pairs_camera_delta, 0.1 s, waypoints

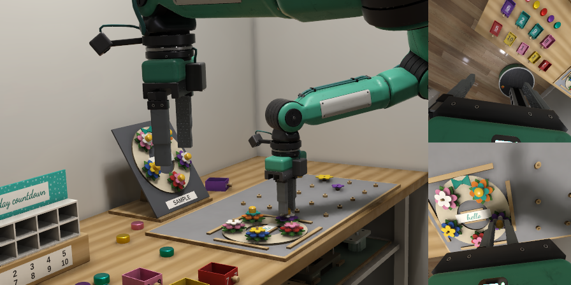R 164 145 1548, 4 98 18, 58 -17 80, 23. L -53 7 928, 4 98 18, 19 -19 96, 110. Base. Camera 483, -4 -98 -18

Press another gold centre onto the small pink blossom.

R: position x=-1 y=-14 z=-1 rotation rx=+0.1 ry=+0.5 rz=+0.4 | L: position x=+0 y=+0 z=+0 rotation rx=+0.0 ry=+0.0 rz=+0.1 | base forward=+0 left=+0 turn_left=+0.0
